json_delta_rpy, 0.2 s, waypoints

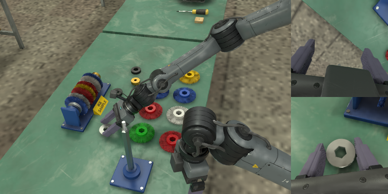R 716 -424 23, 80 0 -60, 0 -100 0, 56. L 536 -21 188, 12 0 -99, 0 -100 0, 94. Base. Camera 686 345 850, -13 -73 -67, -97 23 -6

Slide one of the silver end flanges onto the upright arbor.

{"right": {"position": {"x": -3.9, "y": 5.2, "z": 29.7}, "rotation": {"roll": 0.0, "pitch": -0.1, "yaw": 0.5}, "grip": 0.49}, "left": {"position": {"x": 0.0, "y": -0.2, "z": 0.1}}}
